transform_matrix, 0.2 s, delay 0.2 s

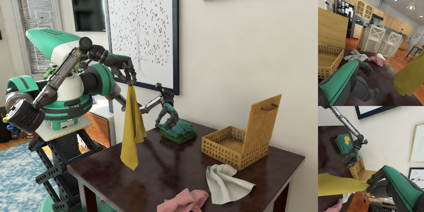R 531 48 1128, 65 5 -76, 0 100 7, 0, tips 13 40 125, 25 50 125, 7 51 127, -10 43 56, -22 42 51. L 554 205 896, 4 -83 -56, -100 0 -8, 42, tips 15 -18 125, 24 -75 125, 6 -75 125, -10 -40 66, -22 -39 60. Camera 1264 -603 1352, -63 71 -32, 75 66 -3
right matrix: -0.760 0.002 0.650 0.531 0.048 0.997 0.053 0.048 -0.648 0.072 -0.758 1.128; gripper: 0.000; thumb: 0.013 0.040 0.125; index: 0.025 0.050 0.125; middle: 0.007 0.051 0.127; ring: -0.010 0.043 0.056; little: -0.022 0.042 0.051
left matrix: -0.064 -0.997 0.042 0.554 -0.561 0.002 -0.828 0.205 0.825 -0.077 -0.559 0.896; gripper: 0.042; thumb: 0.015 -0.018 0.125; index: 0.024 -0.075 0.125; middle: 0.006 -0.075 0.125; ring: -0.010 -0.040 0.066; little: -0.022 -0.039 0.060

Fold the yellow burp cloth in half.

right matrix: -0.695 -0.232 0.681 0.527 -0.166 0.973 0.161 0.050 -0.700 -0.001 -0.714 1.128; thumb: 0.016 0.062 0.117; index: 0.022 0.041 0.122; middle: 0.005 0.039 0.120; ring: -0.010 0.042 0.056
left matrix: -0.085 -0.996 -0.004 0.556 -0.550 0.050 -0.834 0.208 0.831 -0.069 -0.552 0.896; index: 0.024 -0.075 0.126; little: -0.021 -0.039 0.059
